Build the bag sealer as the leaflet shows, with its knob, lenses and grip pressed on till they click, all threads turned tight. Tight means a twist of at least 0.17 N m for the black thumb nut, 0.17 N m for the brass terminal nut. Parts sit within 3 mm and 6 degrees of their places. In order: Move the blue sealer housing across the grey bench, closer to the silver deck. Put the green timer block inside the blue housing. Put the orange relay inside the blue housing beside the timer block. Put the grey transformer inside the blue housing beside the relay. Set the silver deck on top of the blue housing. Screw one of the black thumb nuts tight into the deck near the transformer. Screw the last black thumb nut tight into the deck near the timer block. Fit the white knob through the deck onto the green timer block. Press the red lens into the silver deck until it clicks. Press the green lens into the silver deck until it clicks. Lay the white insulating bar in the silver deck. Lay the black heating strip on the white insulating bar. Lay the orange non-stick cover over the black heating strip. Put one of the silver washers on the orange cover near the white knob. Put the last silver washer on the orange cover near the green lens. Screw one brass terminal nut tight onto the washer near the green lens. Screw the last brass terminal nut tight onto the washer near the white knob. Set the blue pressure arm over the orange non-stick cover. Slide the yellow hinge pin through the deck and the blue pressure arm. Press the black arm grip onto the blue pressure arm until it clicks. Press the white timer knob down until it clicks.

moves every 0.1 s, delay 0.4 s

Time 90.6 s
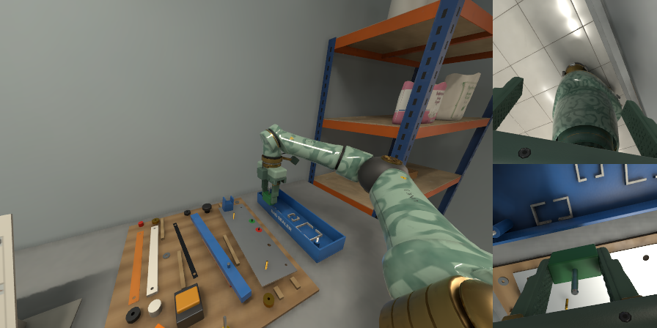C520 R526582383499600499543499410049e580539336 L408593195506600495526503597110e406541125 E454520

hold
hold
hold
R500505501498500502500
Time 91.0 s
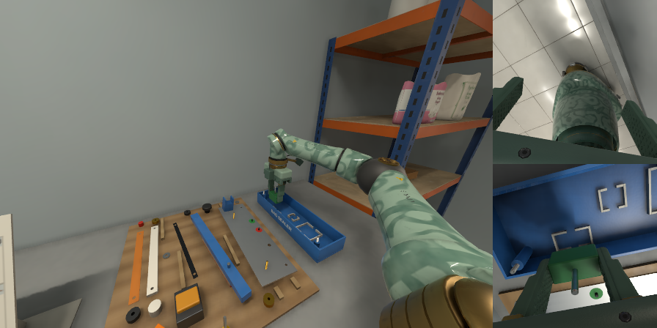C520 R531587389500600500543500409049e580540336 L408593195506600495526504597110e406541125 E454520

R500511502496500503500
R500515501494500504500
R500515500494500505500
R500514499494500505500
R501512499495500505500
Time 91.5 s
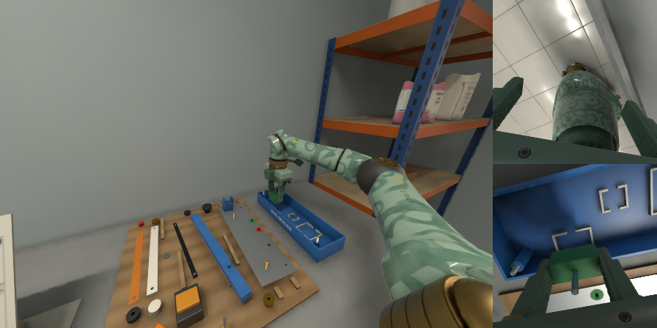C520 R531589389498600498542499409049e579541337 L408593195506600495526503597110e406541125 E454520

R500509499496500504500
R500506500
R500504500499500501500
R501503499
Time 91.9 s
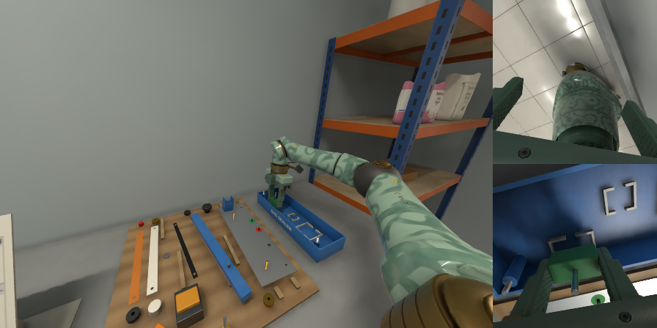C520 R531595389491599489543493410049e578543337 L408593195506600495526503597110e406541125 E454520

R501502499
R500501500
R501500502
R501500503
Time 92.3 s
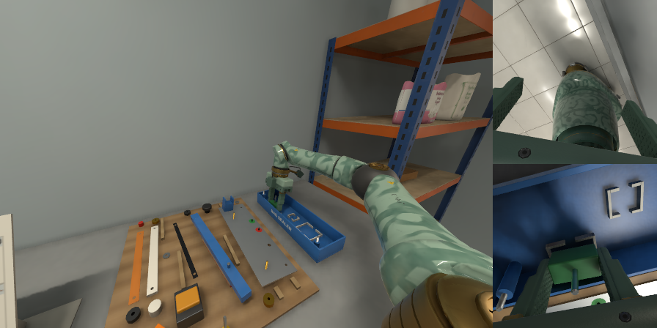C520 R531598389488598485543492410049e578544337 L408593195506600495526504597110e406541125 E454520

R501500503501500499500
R501499502502500498500
R501500501504500497500
R501501501506500495500
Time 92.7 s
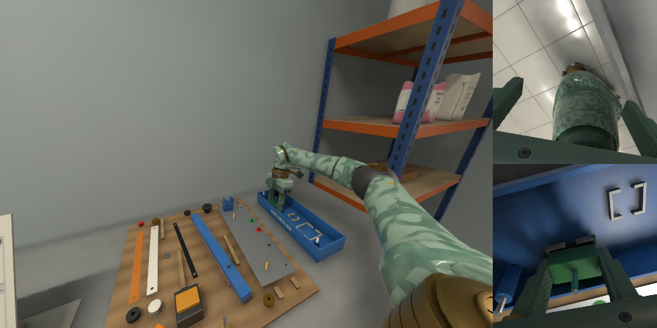C520 R531599390488598485543492410049e577544338 L408593195506600495526504597110e406541125 E454520

R500502501508500495500
R500502500508500495500
R500503500506500496500
R500503500504500497500
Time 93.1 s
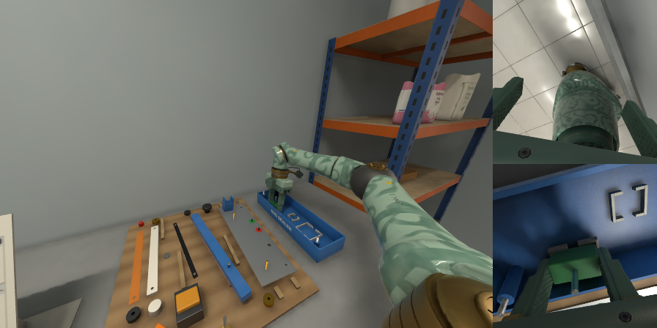C520 R531599390492599489543493410049e578544338 L408593195506600495526503597110e406541125 E454520

R500502499
R500502499
hold
hold
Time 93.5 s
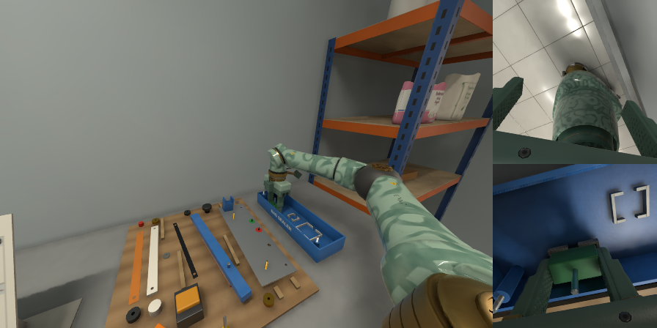C520 R531600390499600498543499410049e579544337 L408593195506600495526504597110e406541125 E454520

R500500499500500500510
R500500499500500500509
hold
hold
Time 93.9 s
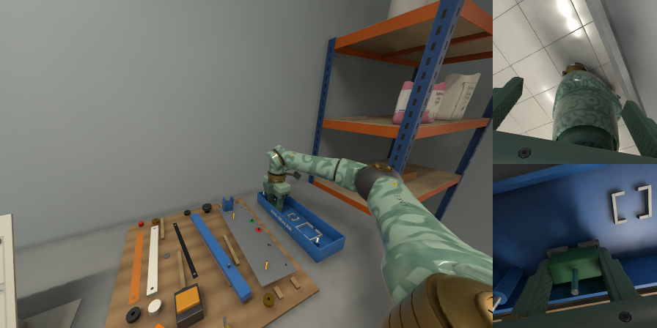C520 R531601389500600500543500410049e580544337 L408593195506600495526503597110e406541125 E454520

R500494500
R500483500
R499471497
R496461492
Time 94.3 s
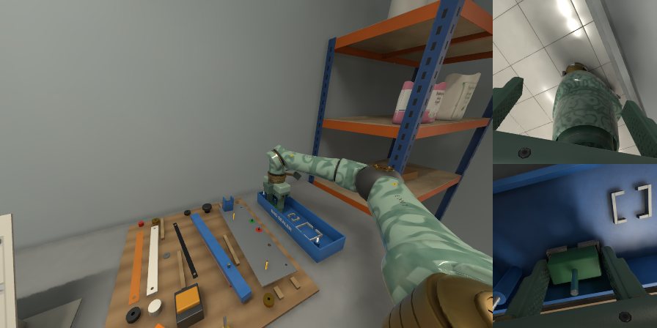C520 R531601389500600500543500410058e580544337 L408593195506600495526504597110e406541125 E454520

R489465482500498499500
R479480469500494499500
R472493460500492500497
R470498457499491500500
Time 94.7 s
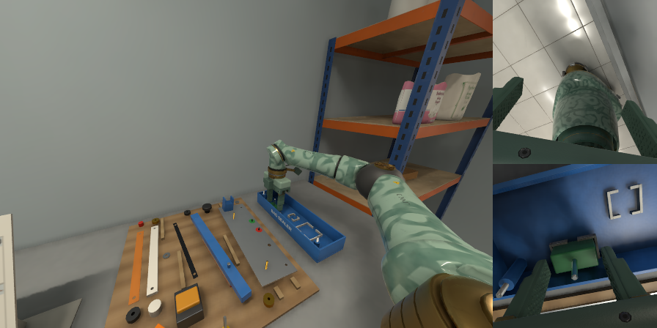C520 R530592388500600500543500410058e580541336 L408593195506600495526504597110e406541125 E454520

R470500456499491500500e495496502
R470501456499491500500
R470500455499491501497
R470501456499490501500
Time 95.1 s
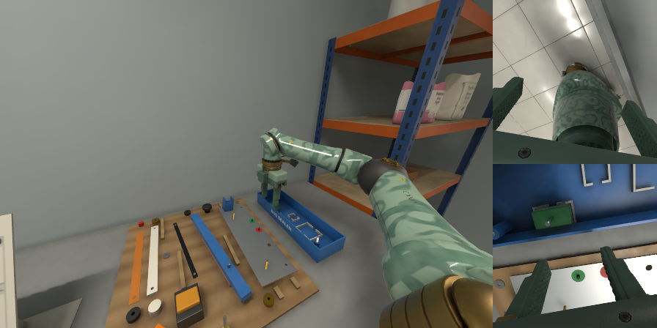C520 R520584375500600501551500414055e580540336 L408593195506600495526504597110e406541125 E454520

R469501456500490500500
R469501455500490500500
R469500455499490500496
R470500456499490500500
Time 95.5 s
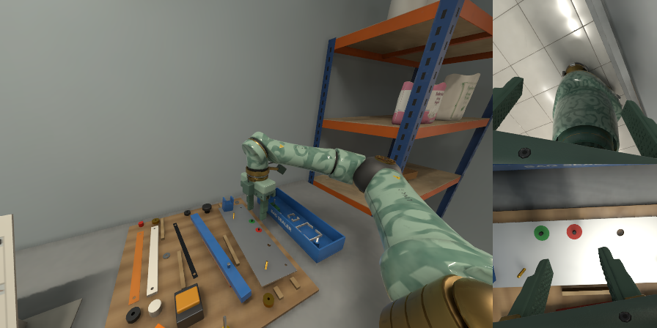C520 R507585357500600500562500421052e575539338 L408593195506600495526504596110e406541125 E454520

R470500456499490501500
R470500456499490501500e463494504
R469501455499490500497e459494503
R469501455499490500500e457495501
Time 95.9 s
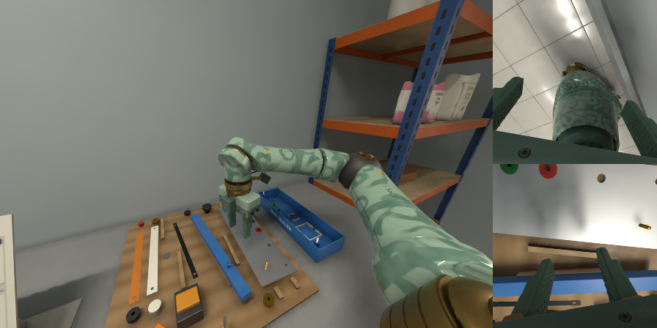C520 R494585338501600501573500432048e563537341 L408593195506600495526504596110e406541125 E454520

R469500455499489501500e455498498
R470500456499490501500
R471501456499491501497
R471503458499491500500
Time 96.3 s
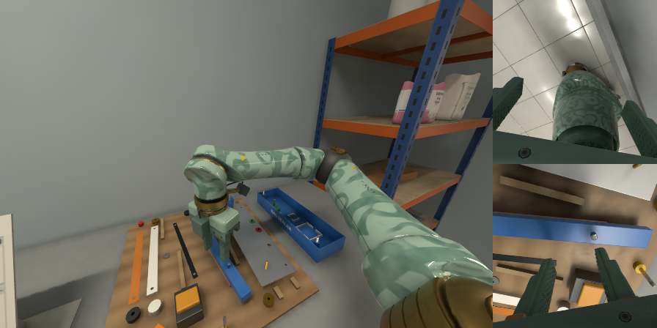C520 R481585319501600501582500443045e545534343 L408593195506600495526504597110e406541125 E454520

R477508467500493500500
R487515480
R495515492
R499508498499500501500
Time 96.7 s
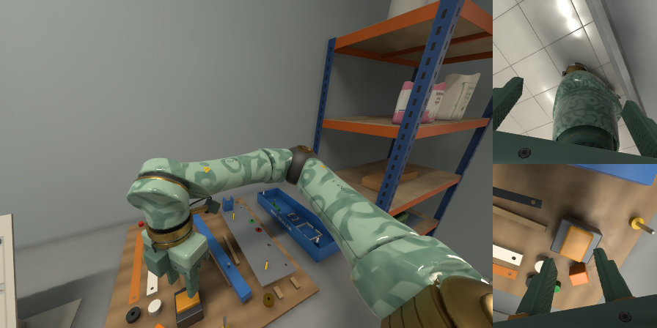C520 R468585301500600500590500456042e525534339 L408593195506600495526504596110e406541125 E454520

hold
hold
hold
R500508499
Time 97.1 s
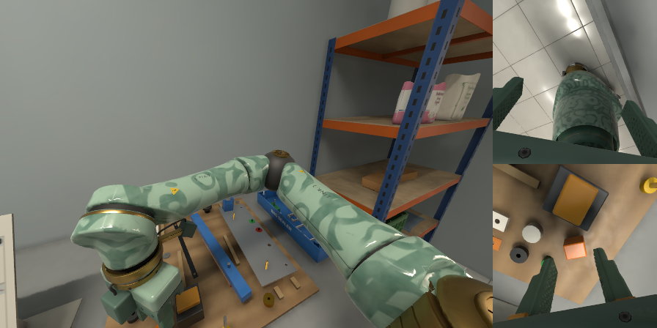C520 R462590294500600501592500460042e519536338 L408593195506600495526504596110e406541125 E454520

R500516499500501500500
R500519499
R501519499
R501515499
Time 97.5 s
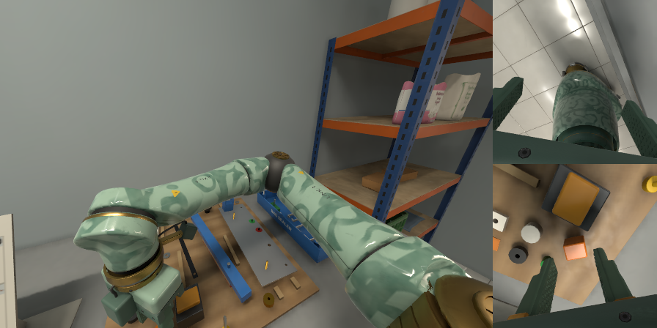C520 R462592294500600500592500460042e519537338 L408593195506600495526503597110e406541125 E454520

R500510500
R500505500
hold
hold
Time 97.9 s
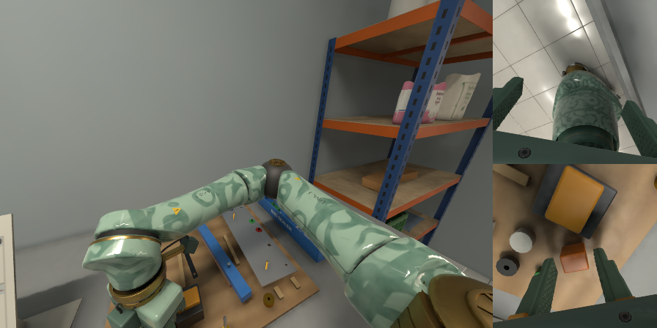C520 R462600293500600500591500459042e518542338 L408593195506600495526504597110e406541125 E454520

R501499500500501500460
R500499500500501500460
R500500500500500500467
hold
R501499499
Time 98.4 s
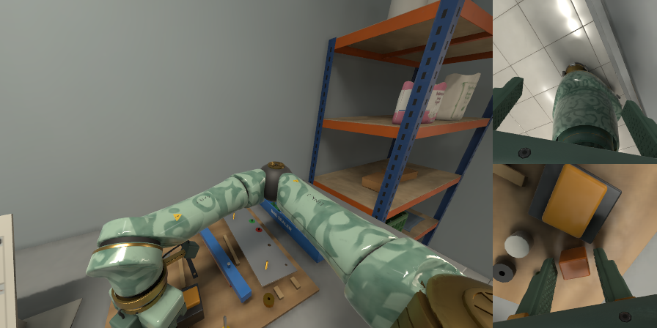C520 R462601293500600500591500459042e518543338 L408593195506600495526504597110e406541125 E454520

R501494499
R500487500
R500478500
R501472499
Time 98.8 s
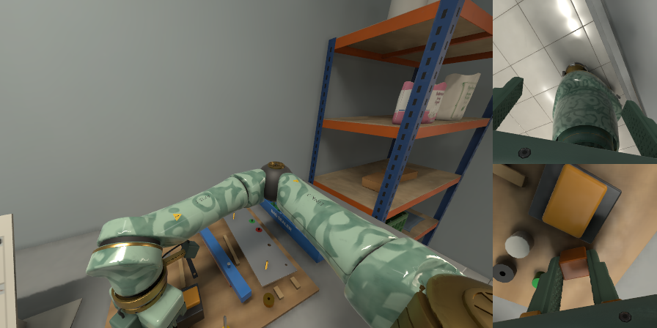C520 R462601293500600500591500459027e518543338 L408593195506600495526504597110e406541125 E454520

R501468499
R501468500
R500474500
R501483499
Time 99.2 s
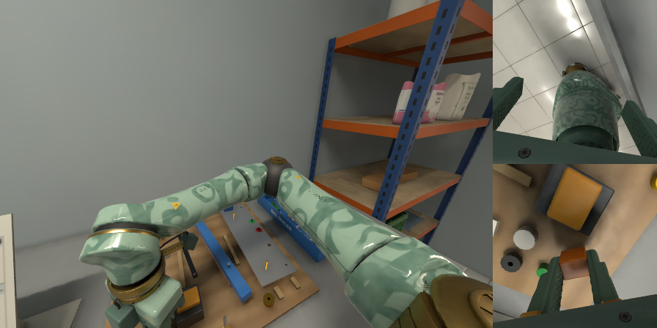C520 R462592293500600500591500459027e519538338 L408593195506600495526504597110e406541125 E454520

R501491499
hold
hold
R500500500
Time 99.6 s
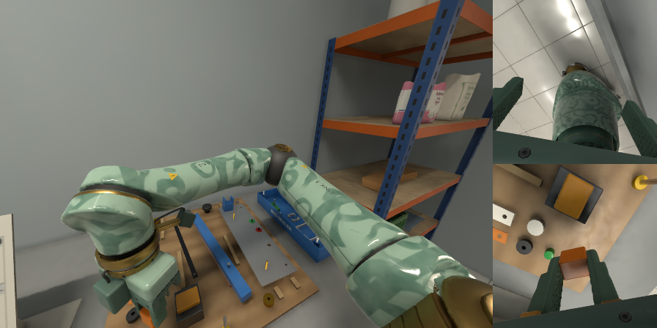C520 R462582293500600500591500458027e519531337 L408593195506600495526504597110e406541125 E454520

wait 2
R508499507500502500500
R516499516500504500500
R525500527500506500500
R532500533500508500500
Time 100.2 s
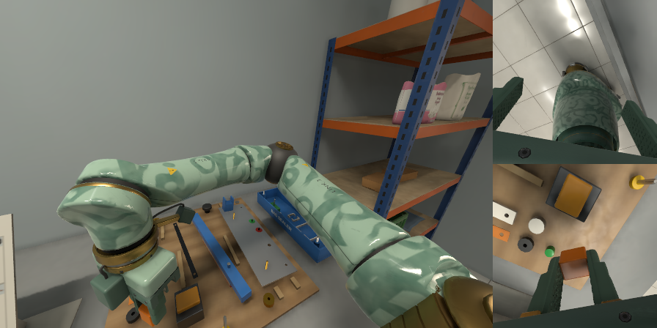C520 R462581293500600500591500458027e519531337 L408593195506600495526504596110e406541125 E454520

R536500537500509500500
R538500538500509499500
R538500538501509499500
R538499538501509499500
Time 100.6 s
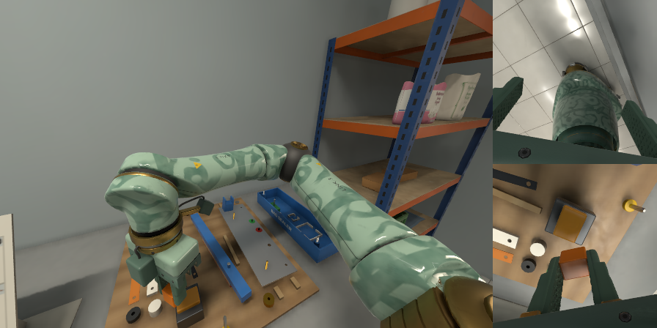C520 R472581303500600500587500451027e534532341 L408593195506600495526503597110e406541125 E454520

R538499538500509499500
R538500539500509500500
R538500539501510500500
R538500538501510499500
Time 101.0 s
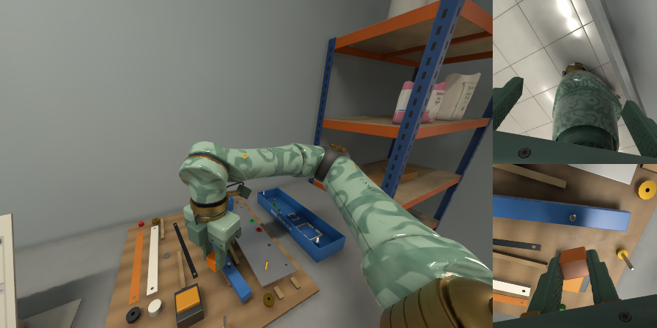C520 R489581320500600500579500439027e557534342 L408593195506600495526503597110e406541125 E454520

R537499538500509499500
R537499539500509499500
R538500539501509499500
R538500539501509499500
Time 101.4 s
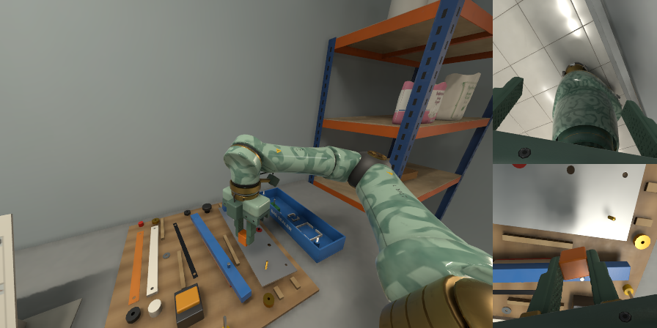C520 R505581336500600500570500429027e576537337 L408593195506600495526503597110e406541125 E454520

R538500539501509499500
R538500539500509500500
R538499538500509500500
R537499538501509499500
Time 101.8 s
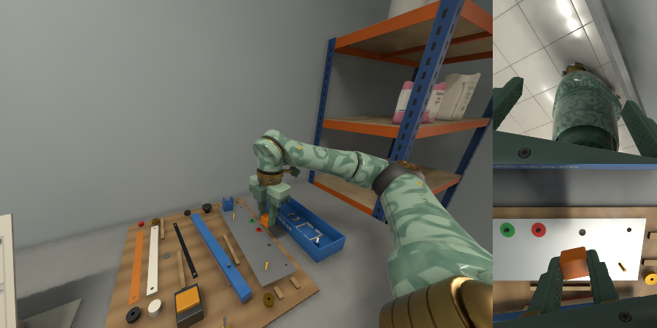C520 R521581352500600499560500420027e588541332 L408593195506600495526503597110e406541125 E454520

R536501537501508499500
R533504534500507499500
R523511524
R511516512
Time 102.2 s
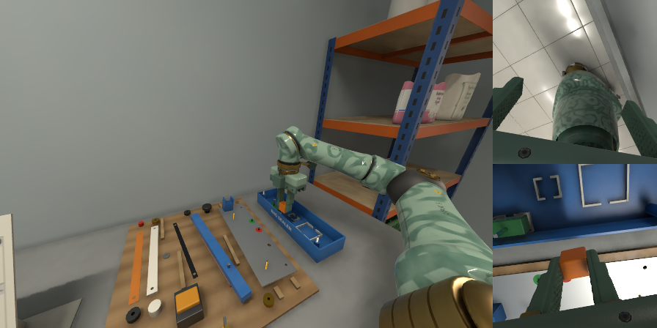C520 R537582369500600499549499413027e594544328 L408593195506600495526503597110e406541125 E454520

R504512504501501500500
hold
hold
hold
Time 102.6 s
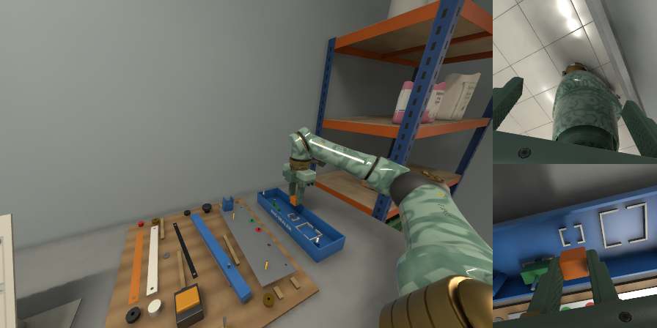C520 R548586379501600499543499410027e595545327 L408593195506600495526504597110e406541125 E454520

hold
R500499500
R499499500
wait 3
R499506499500499496500
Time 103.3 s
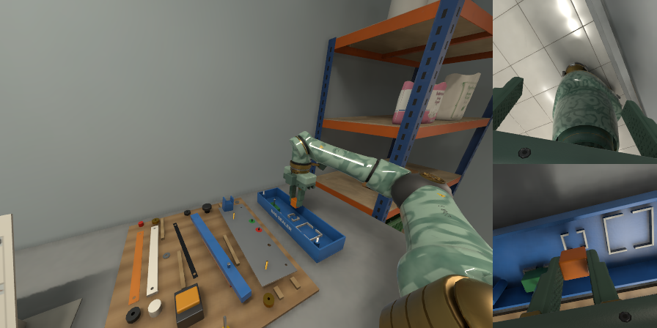C520 R548587379500600499542499409027e595545327 L408593195506600495526504597110e406541125 E454520

R498512499499499492500
R499515500498500490500
R501515500498500490500
R501514499498499491500
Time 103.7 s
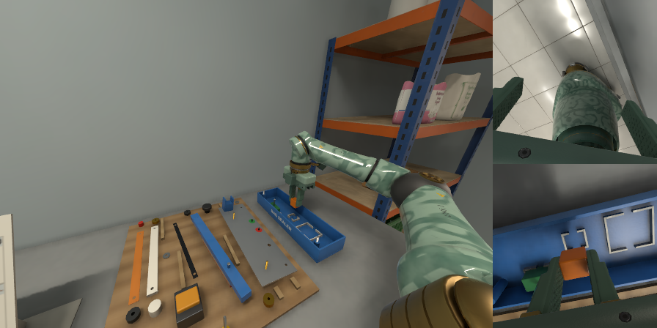C520 R547588379502600499543498410027e594545328 L408593195506600495526504597110e406541125 E454520

R500513499498499492500
R500509499499500494500
R501505500499500496500
R501503500
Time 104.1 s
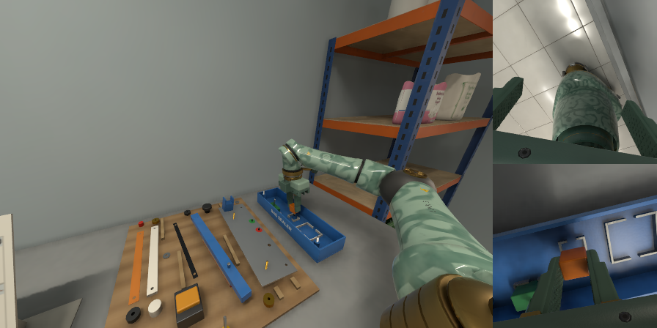C520 R547595379517598496543489410027e589545331 L408593195506600495526504596110e406541125 E454520

R500504500
hold
R499501500
R498500500
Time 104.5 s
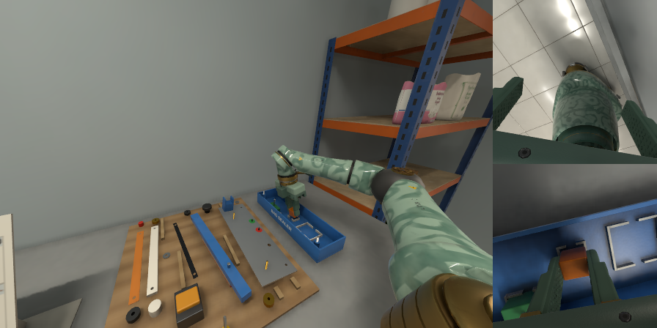C520 R547598379523597494542485410027e587545333 L408593195506600495526504597110e406541125 E454520

R497500500
R497500500501500502500
R497500500501500504500
R497500500501500507500
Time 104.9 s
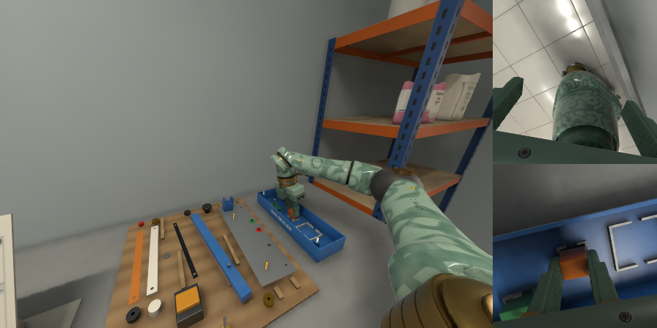C520 R547599379524597494542485410027e586545333 L408593195506600495526504597110e406541125 E454520

R498500500502500509500
R499501500502500511500
R500502500502500511500
R500502500502500509500
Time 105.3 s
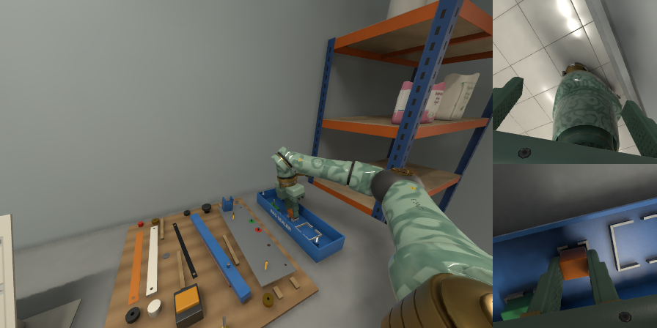C520 R547599380519598496542488410027e588545332 L408593195506600495526503597110e406541126 E454520

R500503499502500507500
R500502499
R500502499
hold
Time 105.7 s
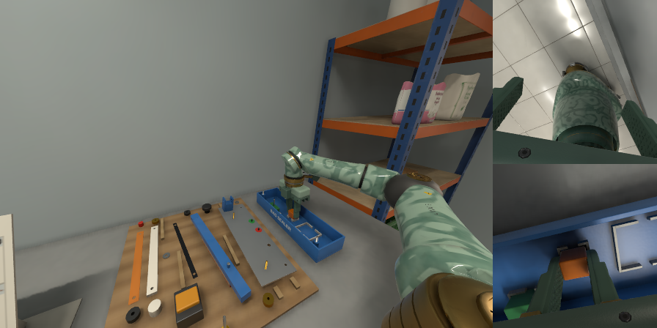C520 R547600379505600499542497410027e594547328 L408593195506600495526503597110e406541126 E454520

hold
R500500499499500501510
R500500499499500500509
R501500500500500500500
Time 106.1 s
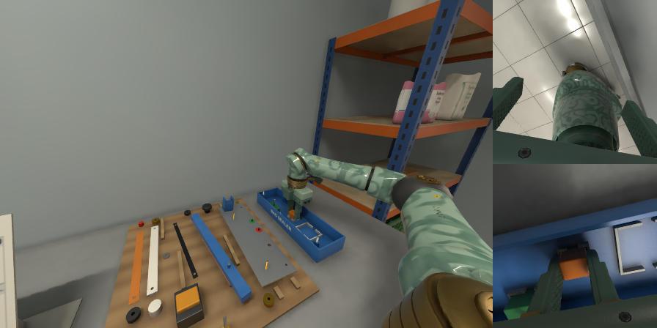C520 R547601379502600500543500410027e596547327 L408593195506600495526503597110e406541125 E454520

R501500500
R501498500
R500489499
R500477499
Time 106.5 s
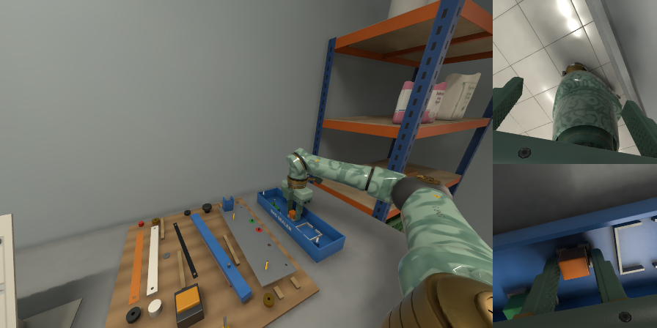C520 R547601379501600500543499410036e596547327 L408593195506600495526504597110e406541125 E454520

R497466495
R491461490500500500504
R479472479
R469487469500500500506
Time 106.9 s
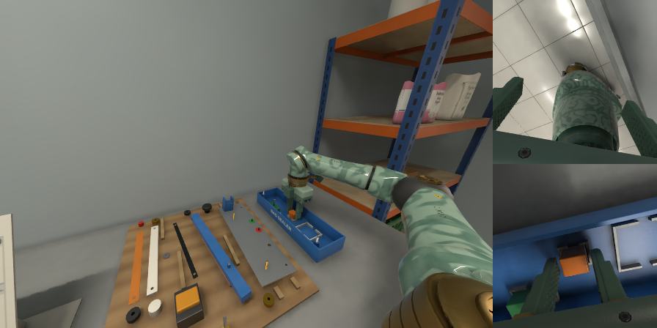C520 R547596379501600500543500410036e596547327 L408593195506600495526504597110e406541125 E454520

R464497464
R463500463499500500503
R462500462e487493509
R462500462499499500504e484491510 Le501498500
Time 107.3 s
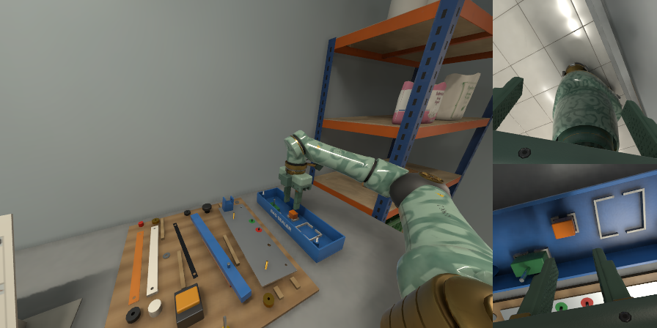C520 R539585371501600501543500410044e594545328 L408593195506600495526504597110e406541125 E454520

R463500462e479492512
R462501462499500501503e478493512
R462501462
R463500462500500501504
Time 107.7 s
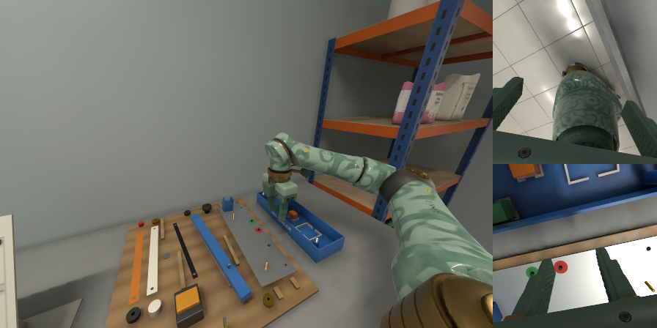C520 R522585355501600500543500410051e588543332 L407593195506600495526504596110e405541126 E454520

R462500462
R461501462499499501503
R462501462
R462500462499500501504
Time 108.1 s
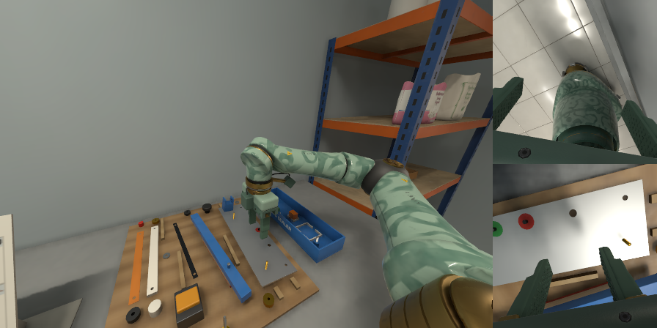C520 R506585340501600501543500410058e577540338 L408593195506600495526504596110e406541126 E454520

R462500461
R463501461
R464503463
R467506467
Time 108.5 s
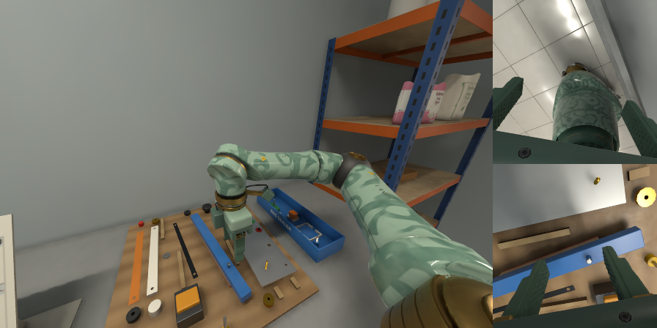C520 R490585324500600501544500410065e558538342 L408593195506600495526504596110e406541125 E454520

R477512477
R489517489499499500503
R497513496
R500505499500500501500
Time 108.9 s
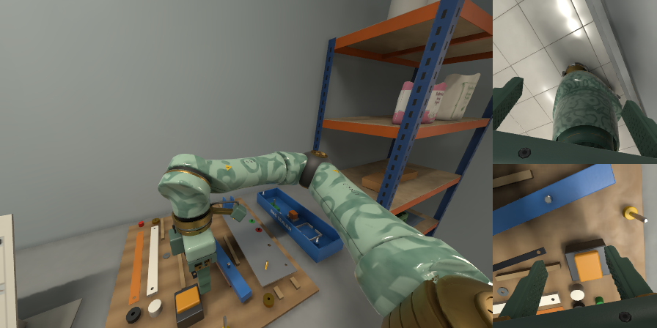C520 R474586309500600501543500410065e537538343 L408593195506600495526504596110e406541125 E454520

R500500499
hold
hold
hold
